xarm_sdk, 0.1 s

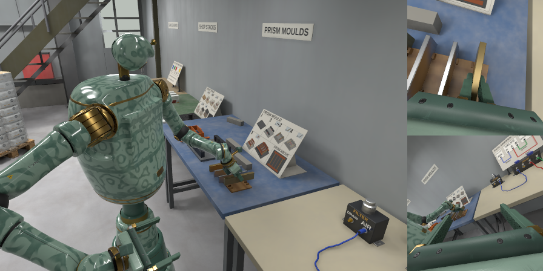R 314 -350 240, 60 80 -7, 72 -58 -39, 110. L 438 324 55, 43 34 -84, 61 -79 -1, 14. Base. Camera 577 -896 807, -24 89 -39, 96 26 0
right.set_servo_cartesian([313.9, -349.6, 239.5, -99.5, -66.7, -28.3])
right.set_gripper_position(850)
left.set_servo_cartesian([437.8, 324.3, 54.7, -179.5, -33.1, 37.2])
left.set_gripper_position(107)
base.move(0.0, 0.0, 0.0)

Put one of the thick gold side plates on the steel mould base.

right.set_servo_cartesian([313.2, -349.9, 239.6, -99.5, -66.8, -28.3])
left.set_servo_cartesian([433.5, 337.2, 96.9, -179.5, -33.0, 36.4])
left.set_gripper_position(0)
